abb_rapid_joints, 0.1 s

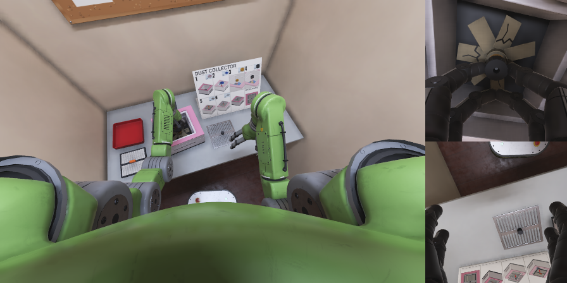R joints -5 -58 91 85 105 164 20, 347 -175 1032, 0 0 -100, 0 100 0, 126, tips 18 -74 147, 18 74 147, -18 74 147, -18 -74 147. L joints -1 10 20 74 132 131 74, 534 192 877, 0 0 -100, -51 86 0, 21, tips 18 19 146, 18 -19 146, -18 -6 141, -18 6 141. Torso joints 796. Base. Camera 94 -2 1619, 41 -2 -91, -5 -100 0
T_ROB_R: MoveAbsJ [-4.8,-58.1,91.4,84.9,105.4,164.4,20.2], vmax, fine, tool0;
T_ROB_R: g_MoveTo 126.1;
T_ROB_R: Set_thumb [18.4,-73.8,146.7];
T_ROB_R: Set_index [18.4,73.7,146.7];
T_ROB_R: Set_middle [-18.4,73.7,146.7];
T_ROB_R: Set_ring [-18.4,-73.7,146.7];
T_ROB_L: MoveAbsJ [-0.8,10.1,20.4,73.8,132.3,130.9,74.0], vmax, fine, tool0;
T_ROB_L: g_MoveTo 21.4;
T_ROB_L: Set_thumb [17.7,18.6,146.0];
T_ROB_L: Set_index [18.4,-18.8,146.1];
T_ROB_L: Set_middle [-18.4,-5.5,141.5];
T_ROB_L: Set_ring [-18.4,5.6,141.5];
Set_torso [795.5];
Set_base [0.0,0.0,0.0];

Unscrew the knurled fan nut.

T_ROB_R: MoveAbsJ [-4.8,-58.1,91.4,84.9,105.4,164.3,20.2], vmax, fine, tool0;
T_ROB_L: MoveAbsJ [-0.2,9.8,18.2,77.2,130.9,132.8,102.1], vmax, fine, tool0;
T_ROB_L: g_MoveTo 6.9;
T_ROB_L: Set_thumb [18.1,0.5,138.6];
T_ROB_L: Set_index [18.4,7.6,134.0];
T_ROB_L: Set_middle [-18.4,5.0,135.4];
T_ROB_L: Set_ring [-18.4,-5.5,135.8];
Set_base [0.1,0.0,0.0];
